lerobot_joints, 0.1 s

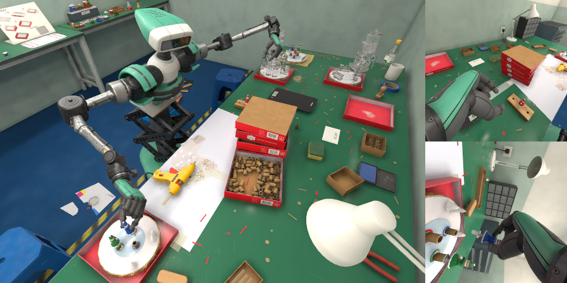R joints 83 106 -74 96 30 -23 4, 527 -719 156, 31 -83 -46, 95 27 14, 7, tips 17 31 125, 16 61 126, 6 45 63, -10 43 56, -22 42 51. L joints 101 74 -55 68 127 -92 -4, 539 400 260, -24 -62 -74, -93 37 -1, 16, tips 15 -25 124, 15 -68 126, 7 -43 74, -10 -40 66, -21 -39 60. Torso joints 117. Base. Camera 921 -846 809, -38 61 -70, 86 51 -2
{"right_j1.pos": 83.5, "right_j2.pos": 105.9, "right_j3.pos": -73.8, "right_j4.pos": 95.9, "right_j5.pos": 30.0, "right_j6.pos": -23.2, "right_j7.pos": 4.4, "right_grip.pos": 7, "right_thumb_x.pos": 16.7, "right_thumb_y.pos": 30.8, "right_thumb_z.pos": 124.7, "right_index_x.pos": 16.2, "right_index_y.pos": 60.9, "right_index_z.pos": 125.8, "right_middle_x.pos": 6.3, "right_middle_y.pos": 44.6, "right_middle_z.pos": 63.1, "right_ring_x.pos": -10.2, "right_ring_y.pos": 42.9, "right_ring_z.pos": 55.6, "right_little_x.pos": -21.9, "right_little_y.pos": 41.7, "right_little_z.pos": 51.2, "left_j1.pos": 100.7, "left_j2.pos": 73.8, "left_j3.pos": -55.1, "left_j4.pos": 68.3, "left_j5.pos": 127.1, "left_j6.pos": -91.6, "left_j7.pos": -3.6, "left_grip.pos": 16, "left_thumb_x.pos": 15.2, "left_thumb_y.pos": -25.2, "left_thumb_z.pos": 124.4, "left_index_x.pos": 15.1, "left_index_y.pos": -68.4, "left_index_z.pos": 125.5, "left_middle_x.pos": 6.5, "left_middle_y.pos": -43.3, "left_middle_z.pos": 73.9, "left_ring_x.pos": -10.0, "left_ring_y.pos": -40.0, "left_ring_z.pos": 66.1, "left_little_x.pos": -21.2, "left_little_y.pos": -38.8, "left_little_z.pos": 59.8, "t1.pos": 117.5, "forward.pos": 0.0, "left.pos": 0.0, "turn_left.pos": 0.0}

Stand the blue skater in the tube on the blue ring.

{"right_j1.pos": 83.7, "right_j2.pos": 105.3, "right_j3.pos": -77.0, "right_j4.pos": 94.3, "right_j5.pos": 24.4, "right_j6.pos": -18.9, "right_j7.pos": 4.5, "right_grip.pos": 0, "right_thumb_x.pos": 18.3, "right_thumb_y.pos": 47.7, "right_thumb_z.pos": 119.6, "right_index_x.pos": 18.2, "right_index_y.pos": 45.8, "right_index_z.pos": 120.8, "right_middle_x.pos": 6.3, "right_middle_y.pos": 44.6, "right_middle_z.pos": 63.0, "right_ring_x.pos": -10.6, "right_ring_y.pos": 42.4, "right_ring_z.pos": 55.8, "right_little_x.pos": -21.3, "right_little_y.pos": 41.0, "right_little_z.pos": 51.4, "left_j1.pos": 100.7, "left_j2.pos": 73.8, "left_j3.pos": -55.1, "left_j4.pos": 68.3, "left_j5.pos": 127.0, "left_j6.pos": -91.6, "left_j7.pos": -3.6, "left_grip.pos": 17, "left_thumb_x.pos": 15.4, "left_thumb_y.pos": -25.1, "left_thumb_z.pos": 124.4, "left_index_x.pos": 14.5, "left_index_y.pos": -67.6, "left_index_z.pos": 125.5, "left_middle_x.pos": 6.4, "left_middle_y.pos": -43.4, "left_middle_z.pos": 73.8, "left_ring_x.pos": -10.1, "left_ring_y.pos": -40.0, "left_ring_z.pos": 65.8, "left_little_x.pos": -21.3, "left_little_y.pos": -39.3, "left_little_z.pos": 59.5, "t1.pos": 117.4, "forward.pos": 0.0, "left.pos": 0.1, "turn_left.pos": 0.0}
